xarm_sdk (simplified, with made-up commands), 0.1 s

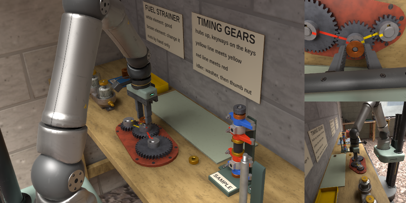R 401 283 70, 0 0 -100, -14 99 0, 35. Camera -61 -683 701, 40 78 -47, 87 -49 -8
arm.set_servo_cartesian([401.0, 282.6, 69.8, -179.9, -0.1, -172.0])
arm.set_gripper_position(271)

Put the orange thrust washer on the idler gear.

arm.set_servo_cartesian([401.0, 282.6, 64.7, -179.9, -0.1, -172.0])
arm.set_gripper_position(194)
